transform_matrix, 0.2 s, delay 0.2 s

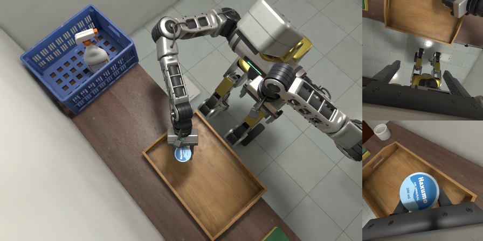R 537 64 145, 39 47 -79, 77 -64 0, 53. L 274 124 359, 0 0 -100, 0 -100 0, 110. Camera 662 182 1160, -20 -22 -95, -75 66 1
right matrix: 0.507 0.768 0.391 0.537 0.607 -0.641 0.470 0.064 0.612 -0.001 -0.791 0.145; gripper: 0.053
left matrix: 1.000 0.001 0.000 0.274 0.001 -1.000 0.000 0.124 0.000 0.000 -1.000 0.359; gripper: 0.110

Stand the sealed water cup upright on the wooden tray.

right matrix: 0.477 0.797 0.371 0.507 0.629 -0.604 0.489 0.147 0.614 0.000 -0.789 0.122; gripper: 0.050
left matrix: 1.000 0.000 0.001 0.274 0.000 -1.000 0.000 0.124 0.001 0.000 -1.000 0.359
